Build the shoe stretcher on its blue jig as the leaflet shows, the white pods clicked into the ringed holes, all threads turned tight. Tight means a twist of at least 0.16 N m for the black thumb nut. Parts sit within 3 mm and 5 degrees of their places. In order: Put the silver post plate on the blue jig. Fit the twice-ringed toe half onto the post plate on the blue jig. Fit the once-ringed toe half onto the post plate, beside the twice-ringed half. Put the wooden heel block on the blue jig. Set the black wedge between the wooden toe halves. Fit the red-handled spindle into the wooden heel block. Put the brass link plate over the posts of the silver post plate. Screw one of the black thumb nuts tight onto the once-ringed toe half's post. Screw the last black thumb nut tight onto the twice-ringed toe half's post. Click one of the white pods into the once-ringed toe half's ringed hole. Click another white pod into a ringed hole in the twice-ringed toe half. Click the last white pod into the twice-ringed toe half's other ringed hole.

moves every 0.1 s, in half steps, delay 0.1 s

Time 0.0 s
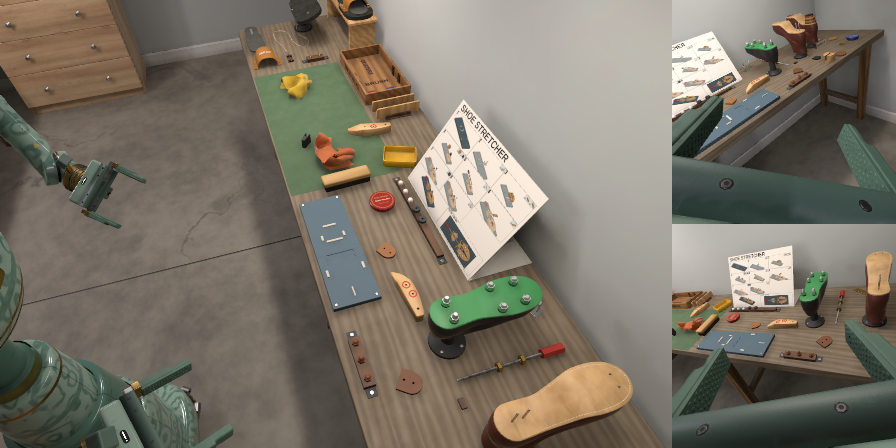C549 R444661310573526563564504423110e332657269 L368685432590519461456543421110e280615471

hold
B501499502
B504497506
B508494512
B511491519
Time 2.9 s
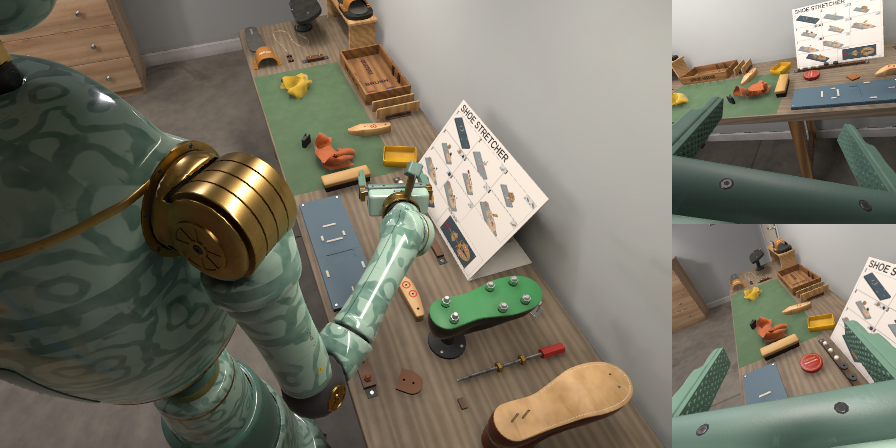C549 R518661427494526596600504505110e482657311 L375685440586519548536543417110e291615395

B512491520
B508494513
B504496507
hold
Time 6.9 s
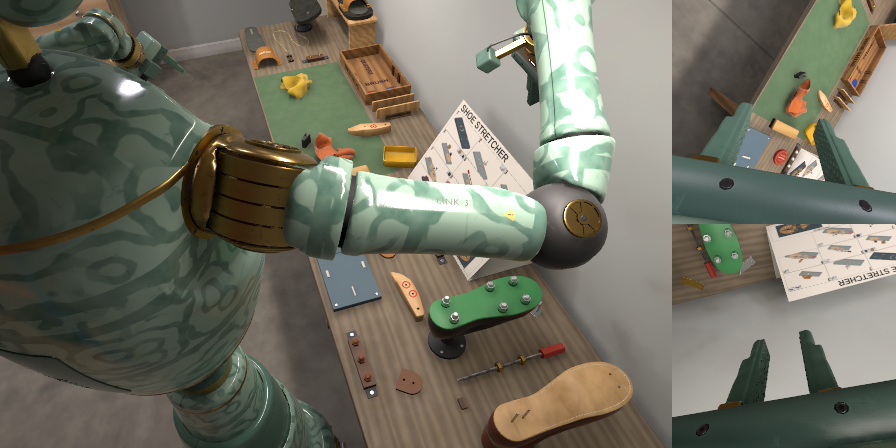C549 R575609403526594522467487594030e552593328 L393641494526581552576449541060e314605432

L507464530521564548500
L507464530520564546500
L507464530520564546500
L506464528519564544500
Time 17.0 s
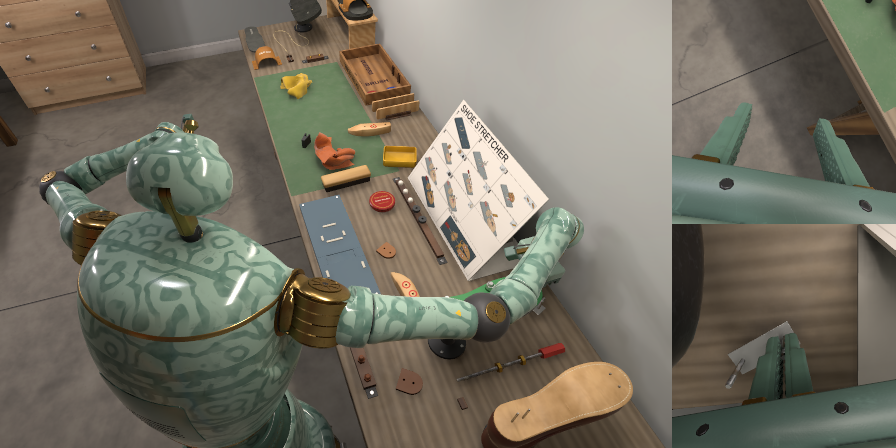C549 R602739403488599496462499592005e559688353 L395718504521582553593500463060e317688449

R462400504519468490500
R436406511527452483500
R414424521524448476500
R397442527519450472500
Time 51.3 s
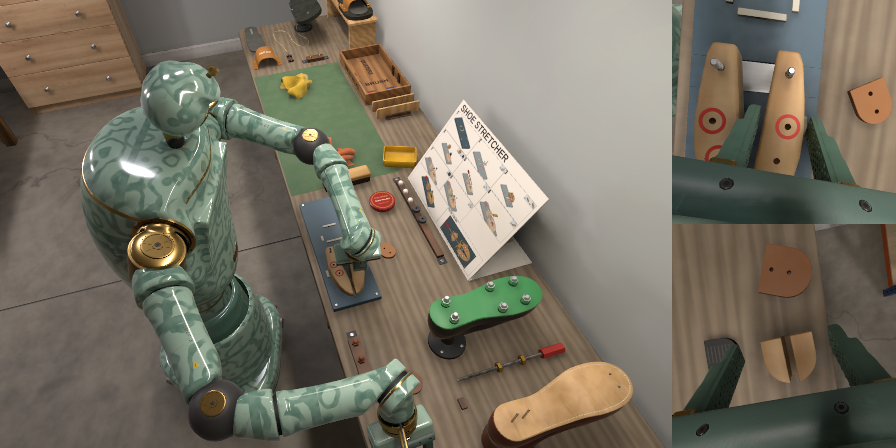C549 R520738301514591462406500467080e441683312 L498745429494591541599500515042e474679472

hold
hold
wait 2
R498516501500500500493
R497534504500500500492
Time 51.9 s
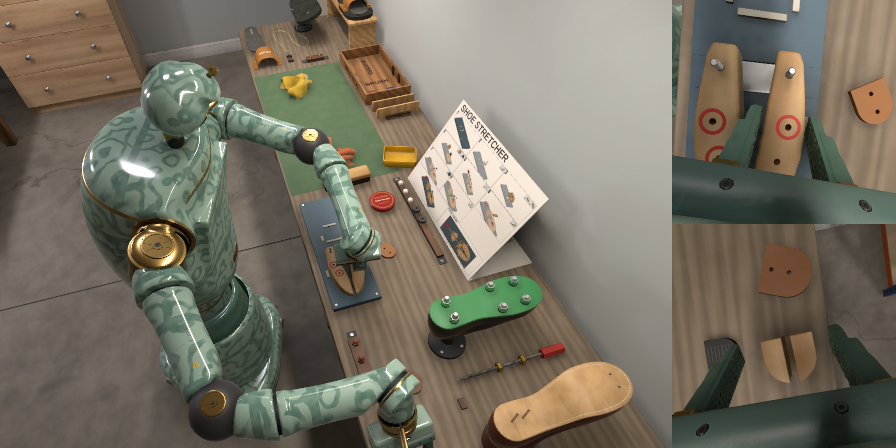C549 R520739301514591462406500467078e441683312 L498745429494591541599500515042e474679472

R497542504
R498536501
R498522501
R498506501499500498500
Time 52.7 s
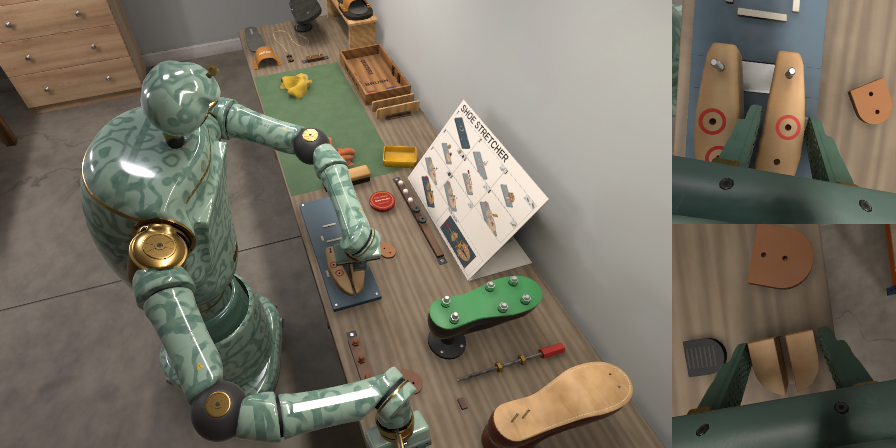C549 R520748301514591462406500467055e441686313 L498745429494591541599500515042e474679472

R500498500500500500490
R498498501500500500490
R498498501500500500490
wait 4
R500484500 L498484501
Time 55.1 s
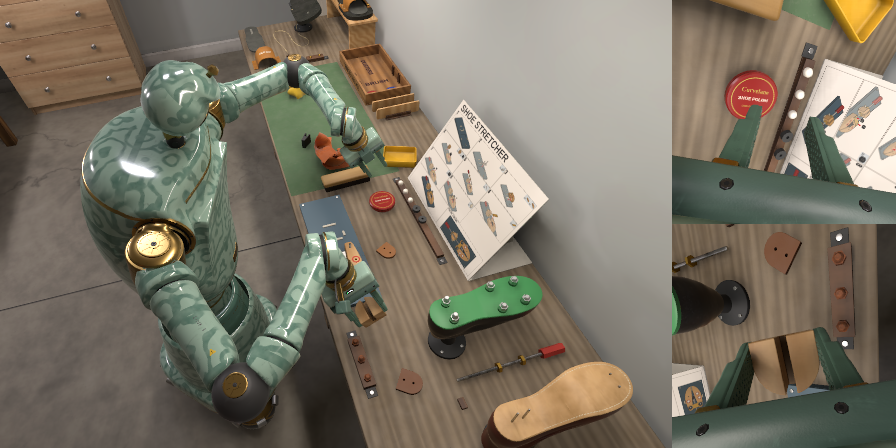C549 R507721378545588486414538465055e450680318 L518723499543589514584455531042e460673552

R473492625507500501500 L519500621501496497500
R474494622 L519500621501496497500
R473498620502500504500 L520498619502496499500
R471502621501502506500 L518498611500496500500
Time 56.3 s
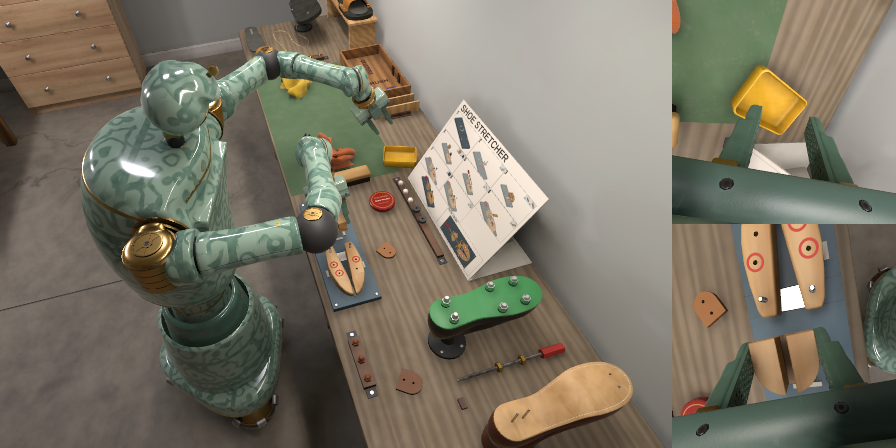C549 R486733452519592466405509470055e479670395 L526723546543589517581453535042e438675569

R487536518491504509500
R496518505
hold
hold
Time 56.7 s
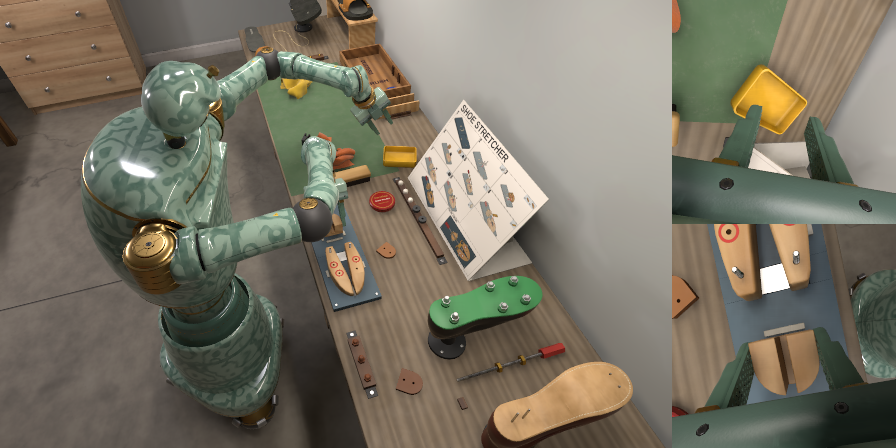C549 R484739456512591460404501472055e476675406 L527723545543588517581453535042e438676569

R497500499
hold
R499504498
R501508497499500503500
R501510497
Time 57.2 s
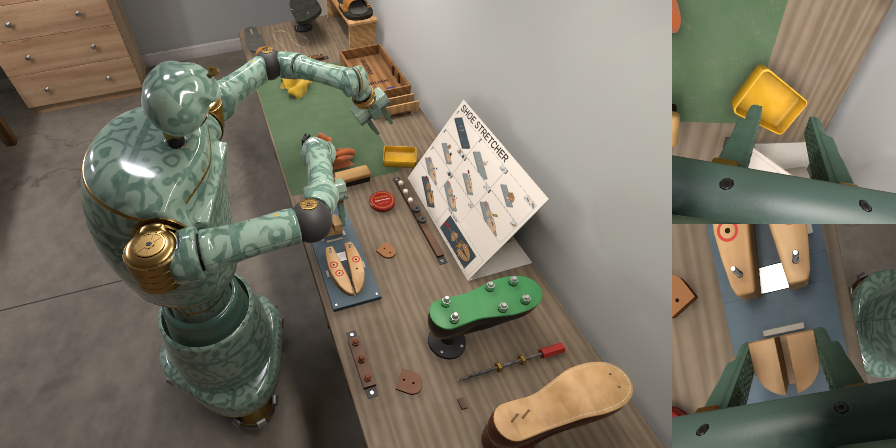C549 R484740455512591460404501472055e476676406 L527723545543588517581453535042e438676569

R500510500
R500510500
R500508500
R499508498
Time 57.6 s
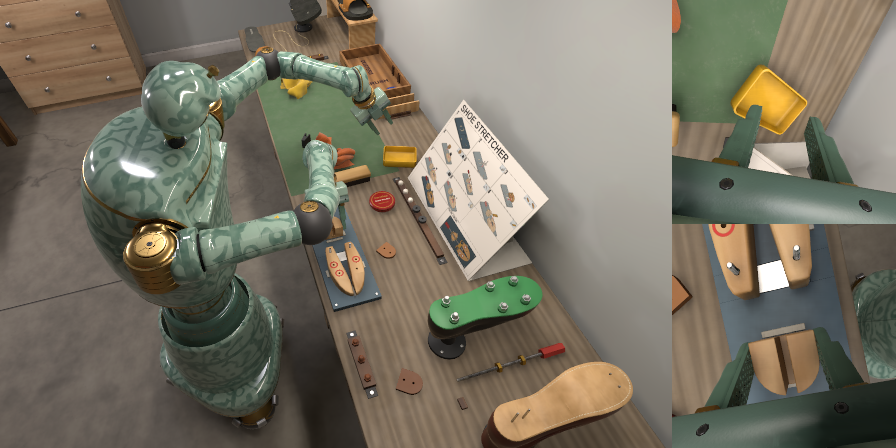C549 R484743455511591460404500472055e476678406 L527723545543589517581453535042e438676569

R497510499
hold
R500498500
hold
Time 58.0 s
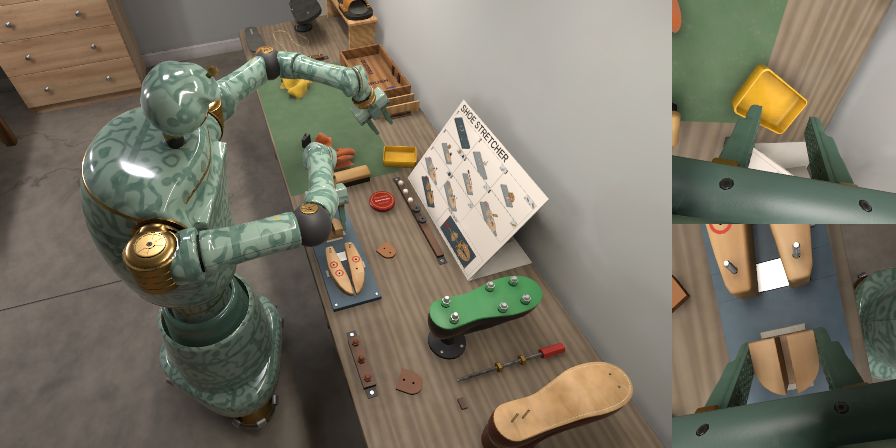C549 R484744455512591460404500472055e476679406 L526723545543588517581453535042e438676569

hold
hold
hold
hold
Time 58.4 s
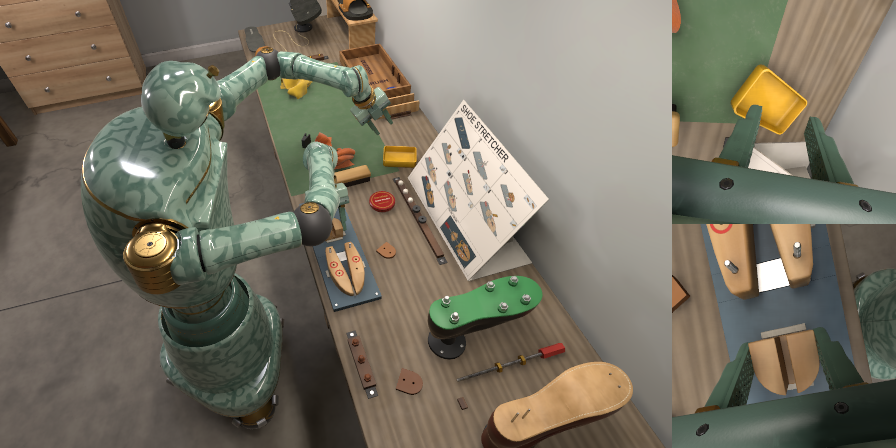C549 R484744455511591460404500472055e476679406 L527723545543589517581453535042e438676569

R498498501500500500510
R497498499500500500507
hold
R500500500
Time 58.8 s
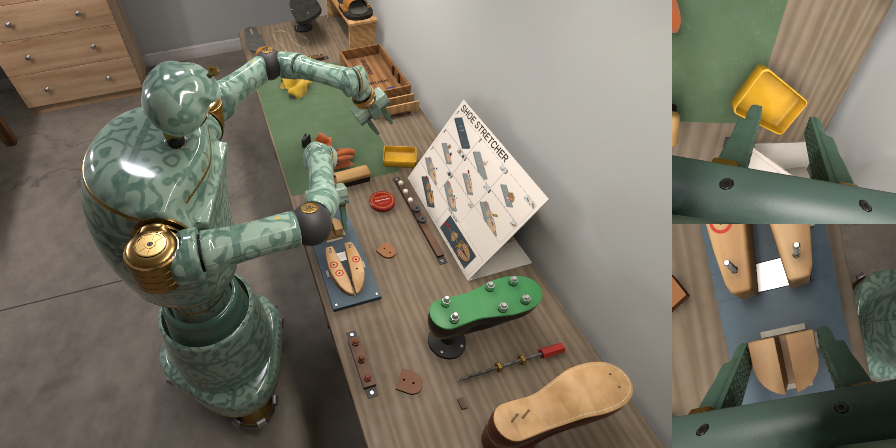C549 R484743455511591460404499472062e476678406 L527723545543588517581453535042e438676569

hold
hold
R497484499
R499466498502500499500
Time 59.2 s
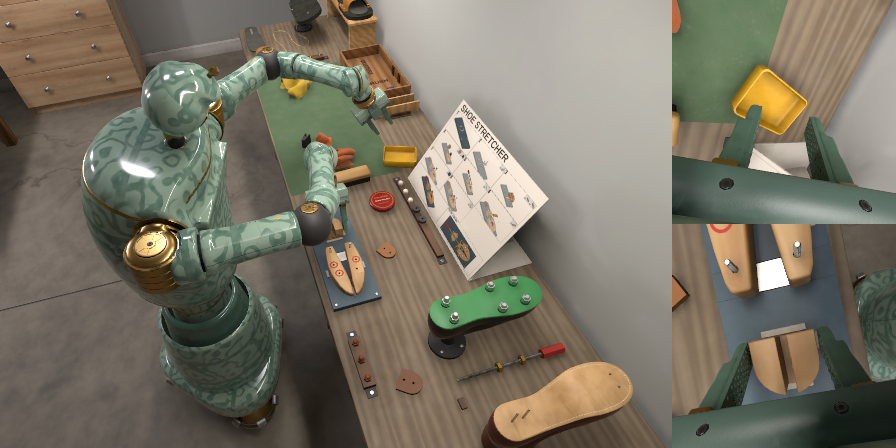C549 R484743455511591460404499472062e476679406 L527723545543589517581453535042e438676569

R501448493503498496500
R505436484503494494500
R514436454512486485500
R523442424521476475500e525478376
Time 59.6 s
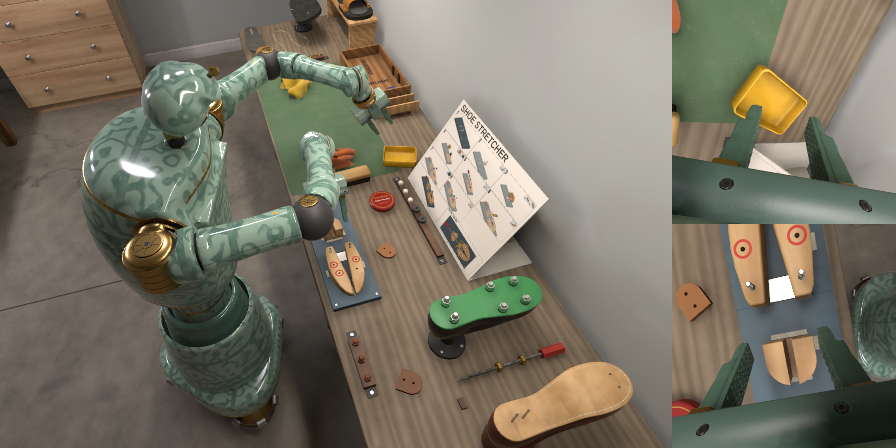C549 R486730451519592465406507467062e478668398 L527723546543589517581453535042e438676569

R529452401523470470500e518500350
R531462391518468470495e503514342
R529470388513468473500e485526343
R525472385508470476492e466534346
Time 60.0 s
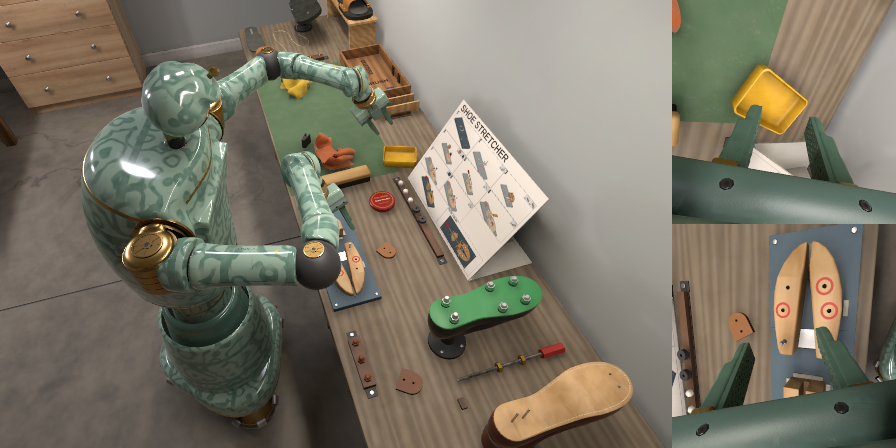C549 R492721428545588487421533449057e479670364 L527723545543589517581454535042e438676569

R521474381500474479500e449538353
R518474380494476485495e433536361
R515476379488476490500e421528372
R512478378485478497496e410518385
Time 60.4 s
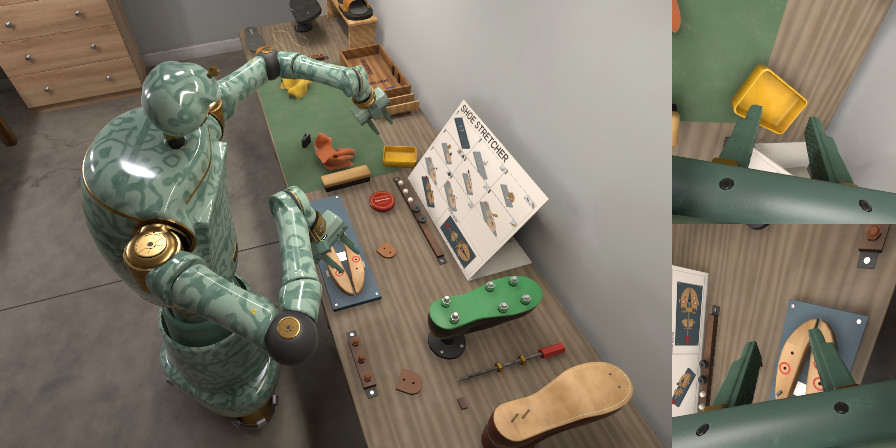C549 R496716406556583495435540436047e470676340 L527723545543588517581453535042e438676569

R510478377482482500500
R507478376480482501495
R504478376481482503500
R503478376482484505494
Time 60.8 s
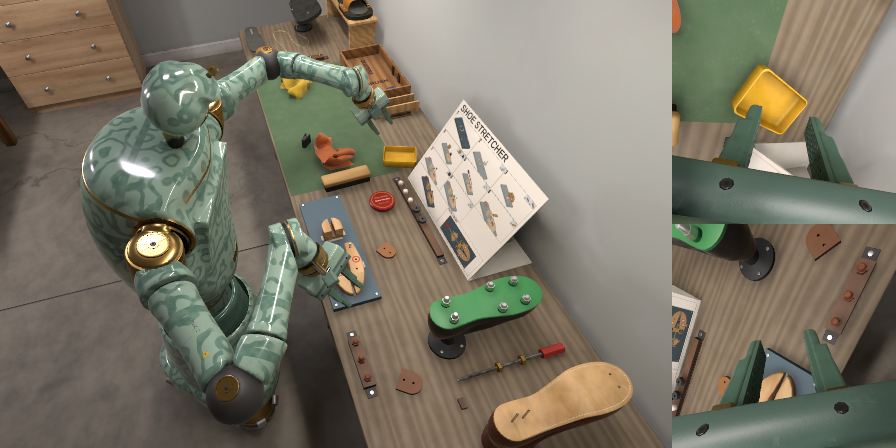C549 R498710375556582493446530421038e442677312 L527723545543589517581453535042e438676569

R504476378482486505500
R504476378483486502500
R501476377488486499500
R499476378492486497500
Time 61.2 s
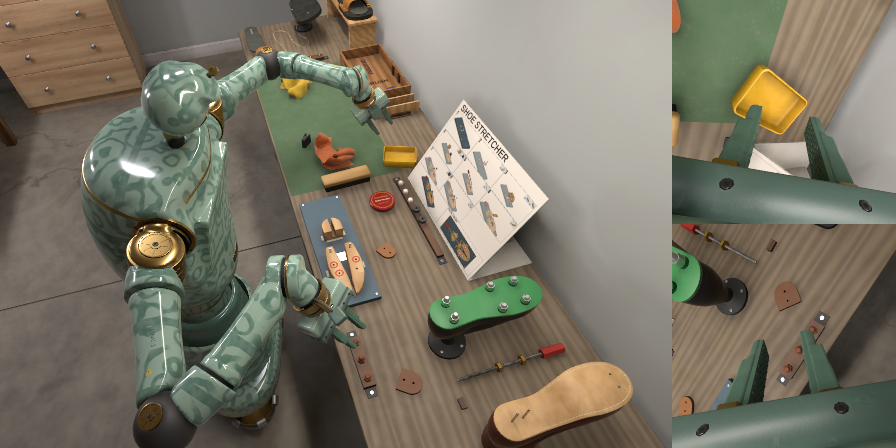C549 R499706348555583490455520413032e418672303 L527723545543589517581453535042e438676569

R500476380493486495500
R499476383494488494500
R498476390496488493500
R500480401498490492500e445492502
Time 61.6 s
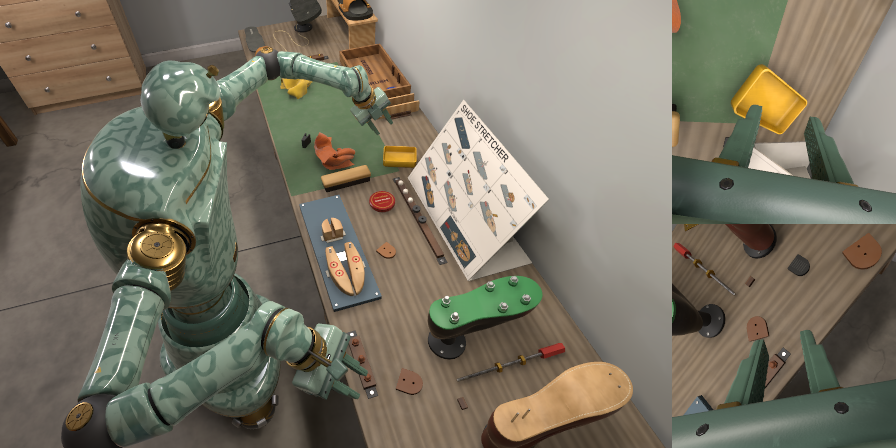C549 R499701326559581492463518409032e402667301 L527723545543588517581453535042e438676569

R498486428498492492500
R500490457
R500494482499498498500
R500498496
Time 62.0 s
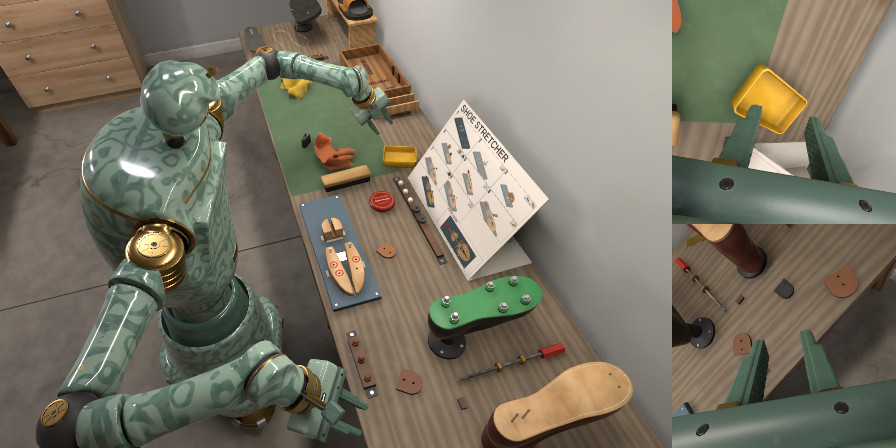C549 R499698312562578495468519407032e394666302 L526723545543588517581453535042e438675569

hold
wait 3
R499500503
hold
hold
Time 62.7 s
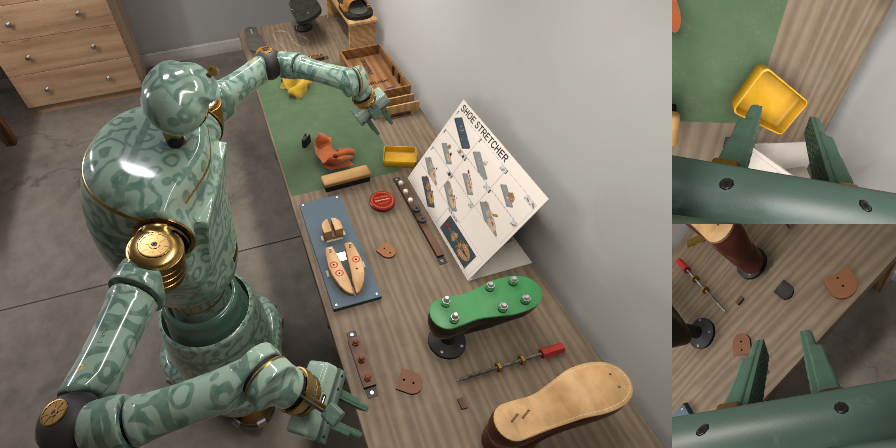C549 R499699312563578495468519407032e394666302 L527723545543588517581453535042e438675569

hold
B500498503
B501492512
B502484524
B504475537
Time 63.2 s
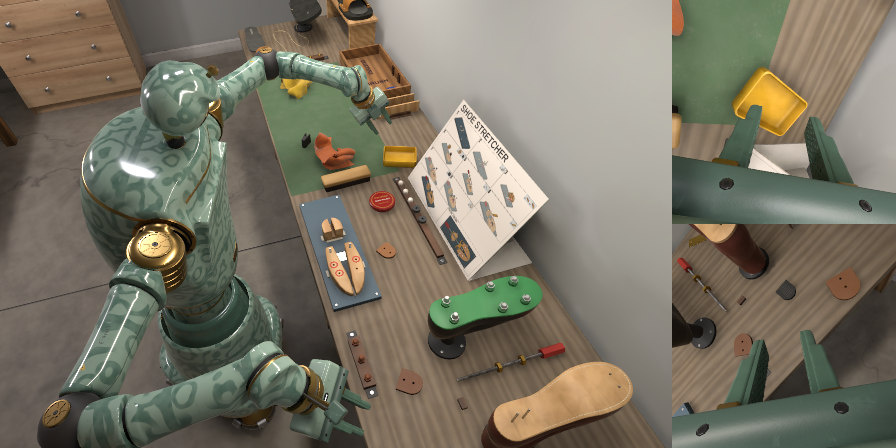C549 R501698313563578496470519407032e396666301 L525723546543589518581453536042e436675569

B505468548
B506462558
B508457566
B509453571
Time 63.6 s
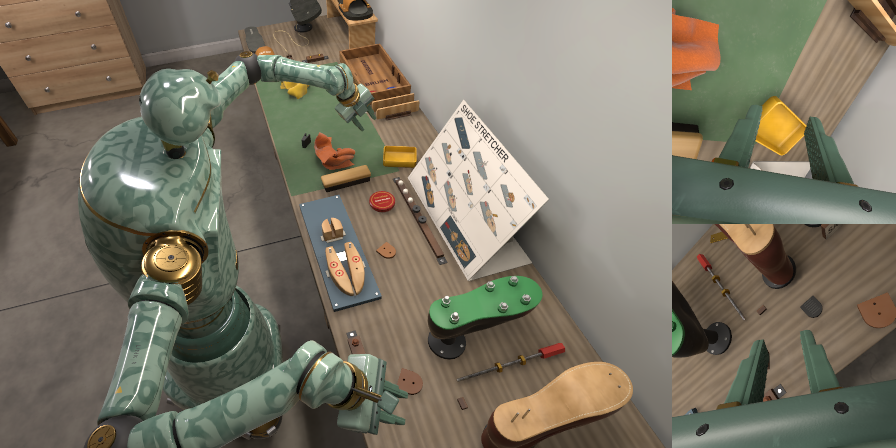C549 R523698319563578506486519403032e426666289 L508723554540588524574453549042e414675560

B509451574
R500500500 B509450574
B509452573
B508454569
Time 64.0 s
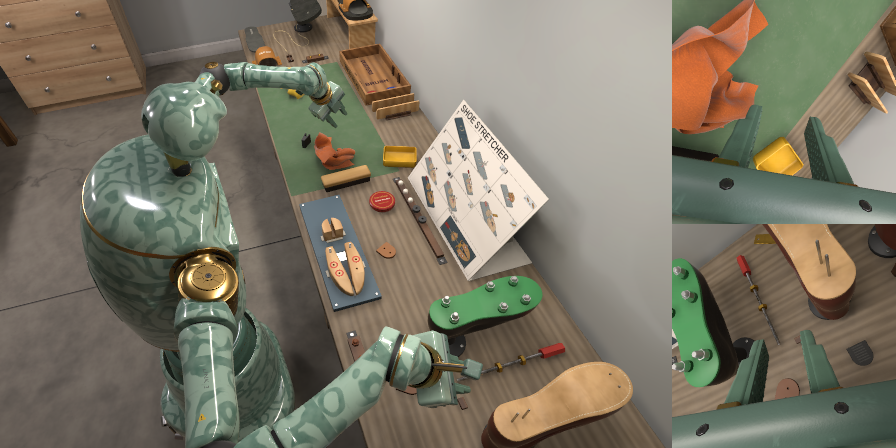C549 R549699332560578518505519402032e455666283 L488723559534588532563453562042e397676548

B507458563
B506464555
B505470545
B503477534
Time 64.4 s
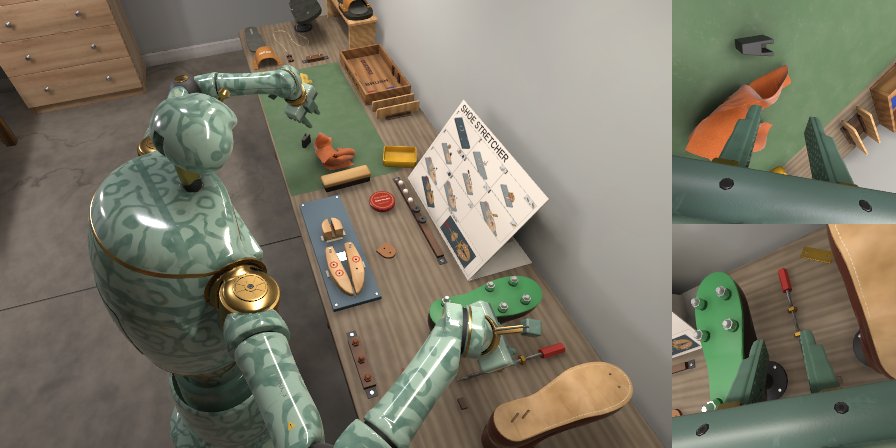C549 R570699348555578530524519405032e488666283 L467723559527588538549453573042e379676532

B502486521
hold
hold
hold
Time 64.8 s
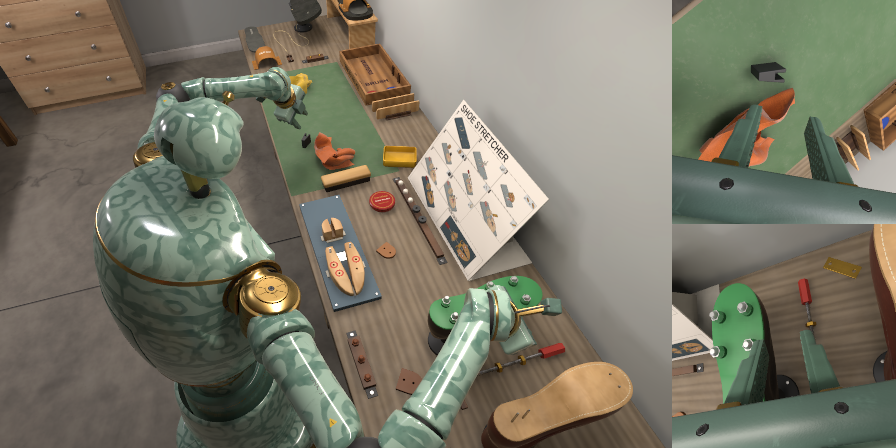C549 R578699356553578534531519407032e500666285 L459723559524588540544453577042e374675525

hold
hold
hold
hold
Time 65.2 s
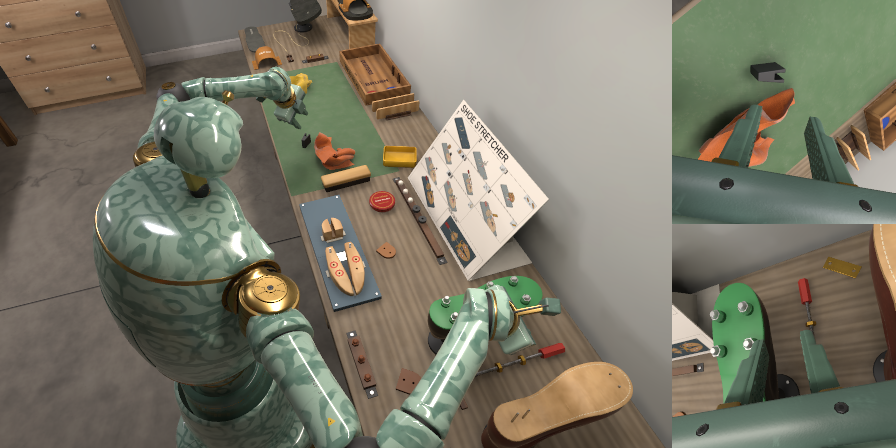C549 R577699356553578533530519407032e499666284 L460723559524588540544453577042e374675525

L501506506491498505500
L501514515482494509515
L503524523470492516500
L503536528458492520507
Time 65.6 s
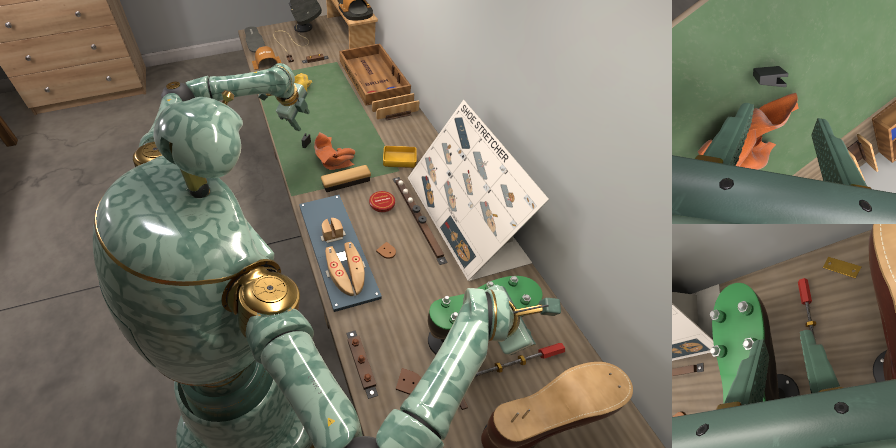C549 R577699356553578533530519407032e499666284 L460725561519593532544463582057e378676525

L501546524455490522500
L498548517462488522500
L498542510476490515500
L497530504490494507500
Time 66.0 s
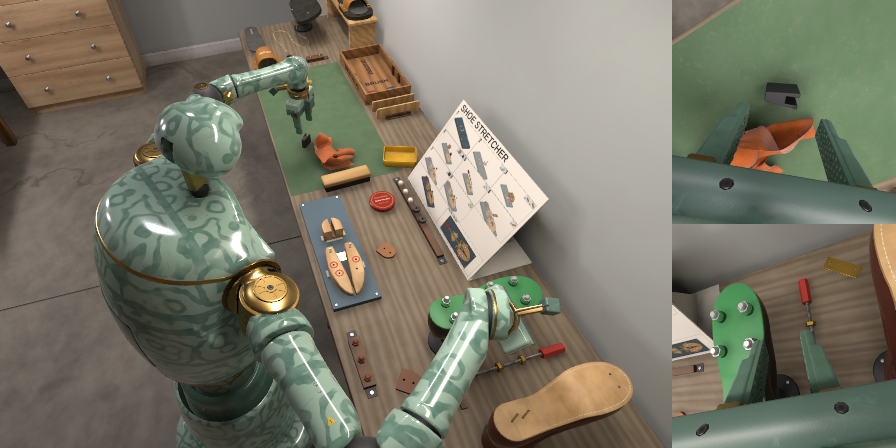C549 R577699356553578533530519407032e499666284 L460736566501600501540499592064e399678525

L496516502
hold
hold
L500498500500500500500
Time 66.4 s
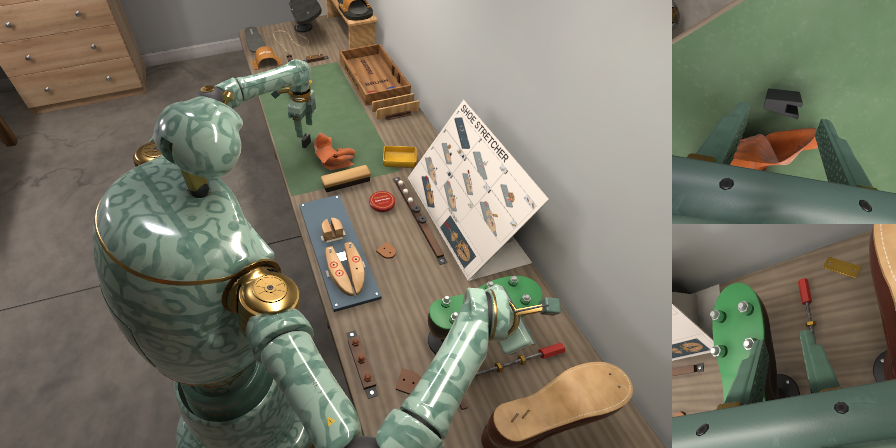C549 R577699356553578533530519407032e499666284 L460738566500600500539500592064e400679524

hold
hold
L499514498500500500493
L498530496499500498492
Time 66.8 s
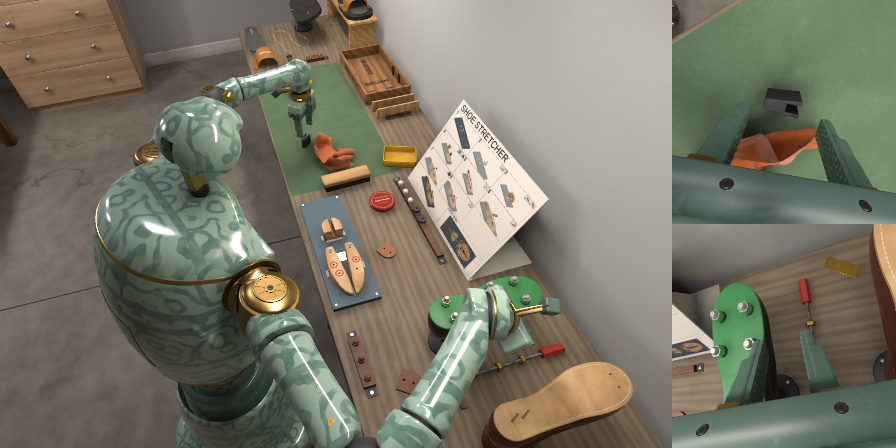C549 R577699356553578533530519407032e499666284 L460740566500600500539500592057e401680524

L498536496
L499532498
L500520500
L500506500
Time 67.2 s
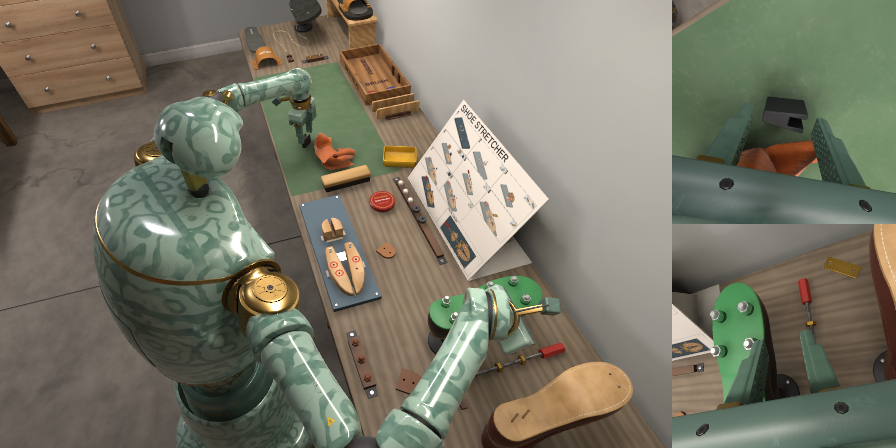C549 R577699356553578533530519407032e499666284 L460746566501600499539500592056e401682524

hold
L497500499502500499460
L498498501500500500460
L500498500500500500460
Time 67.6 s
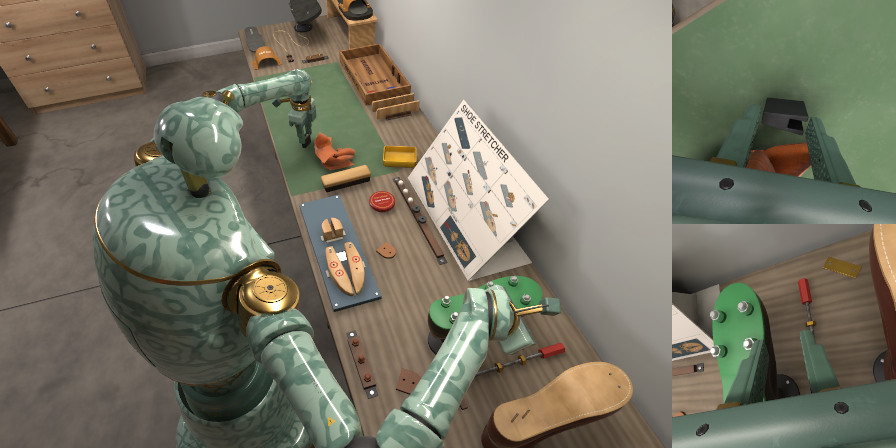C549 R577699356553578533530519407032e499666284 L460747566501600500539500592039e400683524

L502498499500500500490
L497500499500500500490
L497500499500500500490
hold
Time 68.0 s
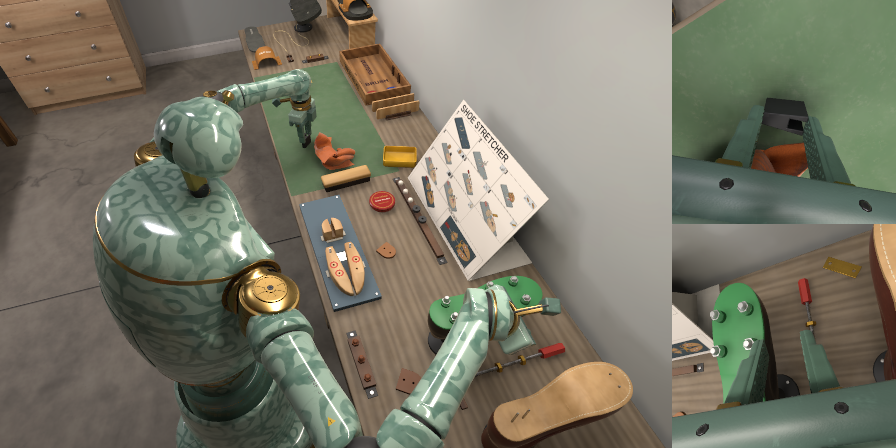C549 R577699356553578533530519407032e499666284 L460747566501600500539500592039e401683524

L500498500
hold
hold
hold
L499484498
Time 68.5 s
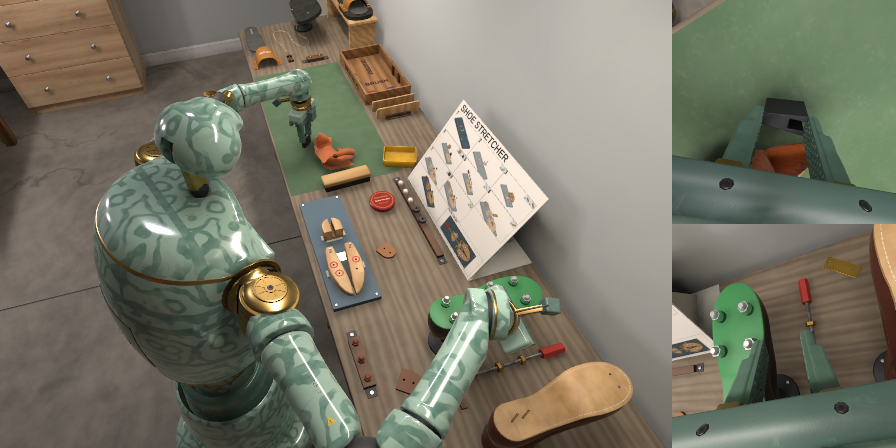C549 R577699356553578533530519407032e499666284 L460746566501600500539500592039e401683524

L499468498
L501446493501498497500
L506430481502496495500
L516426453507492487500
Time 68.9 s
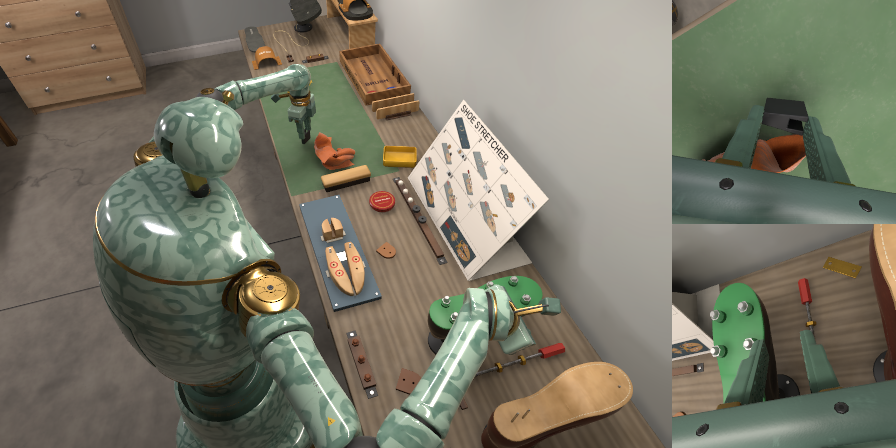C549 R577699356553578533530519407032e499666284 L460740565502600500539499592039e399680524

L525432423510486481500e441468508
L531444404509484479500
L534456394507484478500
L534466389504486478500
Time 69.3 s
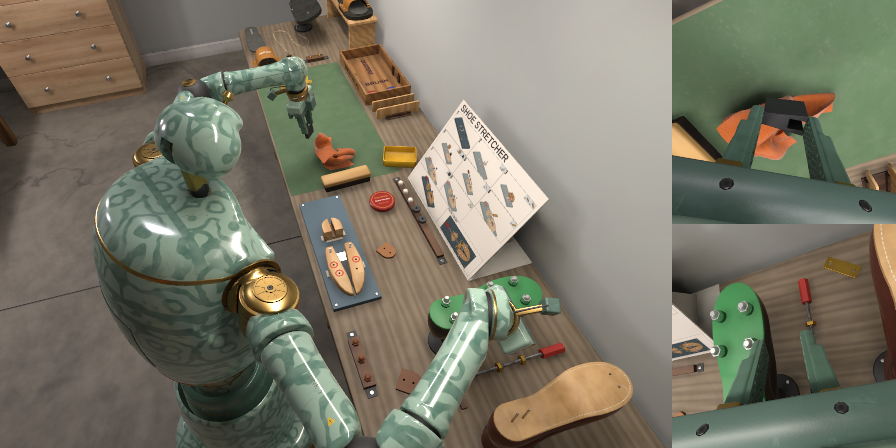C549 R577699356553578533530519407032e499666284 L466724548515598509528487595039e386673526

L535470386504486478500
L534476385501488481500
L533480383501490484500
L531486384497490486500
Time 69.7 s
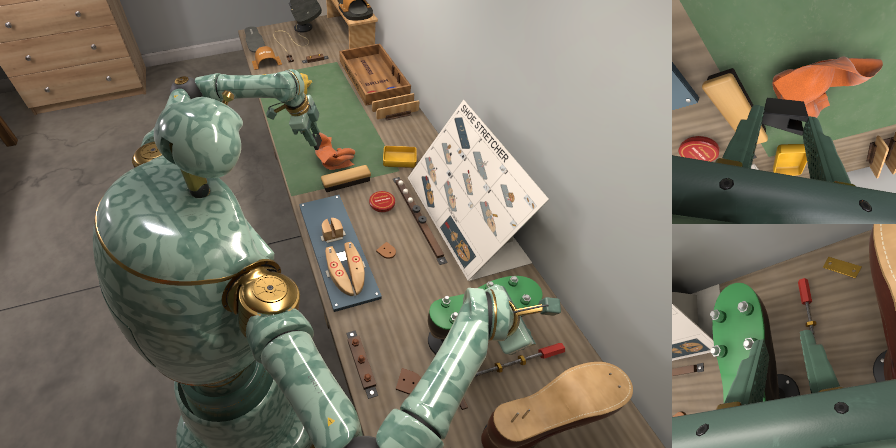C549 R577699356553578533530519407032e499666284 L473718526528595514517481597039e385672526

L532488381495490487500
L530492382495492491500
L528498381493492495500
L528500381492490497500
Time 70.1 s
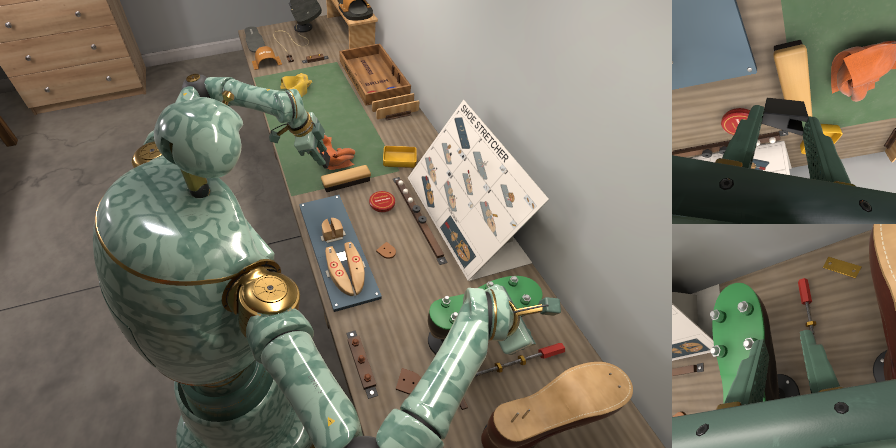C549 R577699356553578533530519407032e499666284 L479716501535592515508481598039e396670525

L525504380491490500500
L525508380488488504500
L523512381487486509500
L522516382487484514500
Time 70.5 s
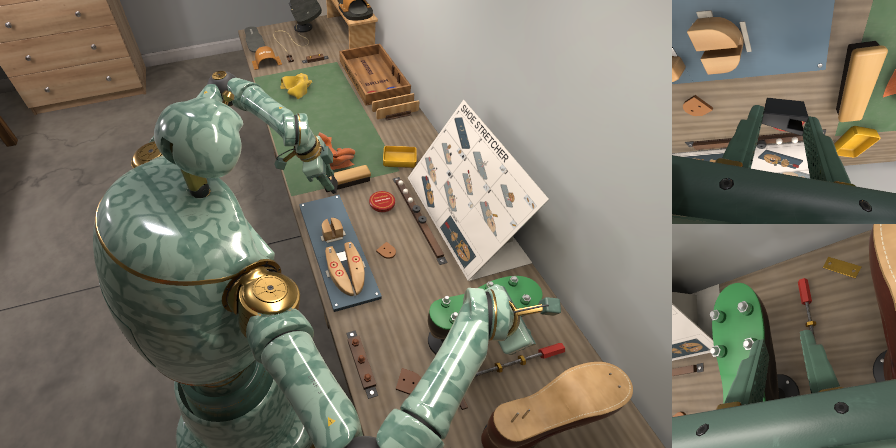C549 R577699356553578533530519407032e499666284 L486717471532594511498489599039e422664517

L520522383487482518500
L520528383486480521500
L517532387485478524500
L516534397488478524500
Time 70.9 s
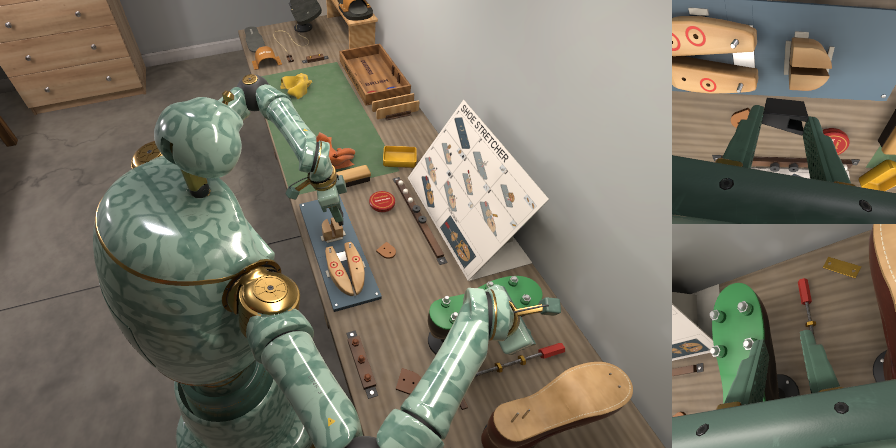C549 R577699356553578533530519407032e499666284 L490723445517598506485497599039e443661500

L512538412490482523500
L508534442493488517500
L503526471496492509500
L502514490
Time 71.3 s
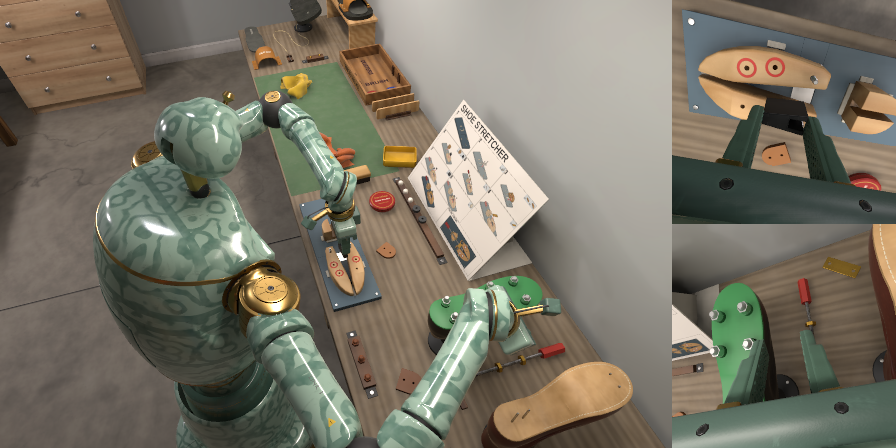C549 R577699356553578533530519407032e499666284 L492730429501600502474499597039e452663489

hold
hold
hold
L499500498498500501500
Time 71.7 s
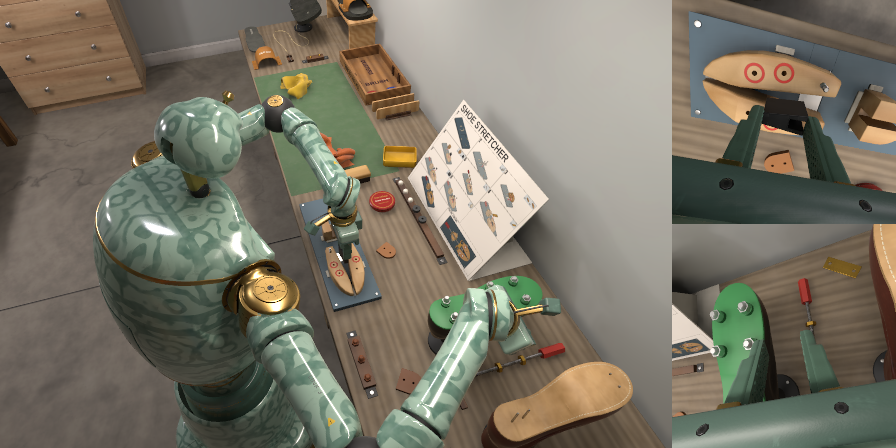C549 R577699356553578533530519407032e499666284 L493732428500600501472500596039e453665488

L498504496
L497508495498500501500
L498510496
L500510500
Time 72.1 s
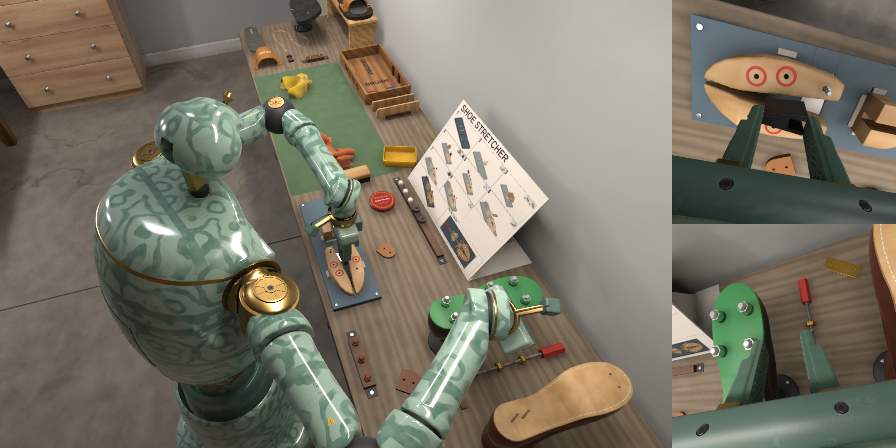C549 R577699356553578533530519407032e499666284 L492733427499600499472501596039e453666488

L498510501
L497510499
L501510497
L502510495
